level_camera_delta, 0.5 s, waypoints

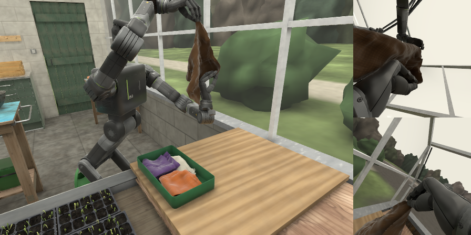R 96 -68 1015, 64 75 -17, 69 -66 -28, 0, tips 14 40 125, 22 50 126, 3 51 125, -12 47 122, -27 49 109. L 181 175 1037, 64 -71 28, 75 66 -5, 0, tips 15 -38 125, 21 -48 125, 4 -48 126, -13 -47 122, -28 -49 109. Base. Camera 1379, -1 36 93, 100 4 0

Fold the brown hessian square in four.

R504508470500502500500t502515495i499492497m500497498l500500500 L507489510514521510500t501486495i499506498m500504498r500500500l500500500 B500500500
